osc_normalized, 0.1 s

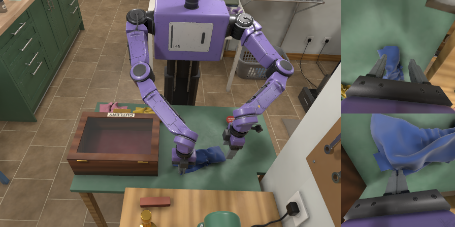R 630 -31 14, 6 0 -100, 0 100 0, 5. L 579 160 97, 0 -8 -100, 100 -1 0, 60. Base. Camera 1150 -117 931, -68 3 -73, 0 100 4

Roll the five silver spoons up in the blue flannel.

[0.000, -0.002, 0.021, 0.000, 0.000, 0.000, 0.92, 0.000, 0.000, 0.000, 0.000, 0.000, 0.000, -0.27, 0.000, 0.000, 0.000]
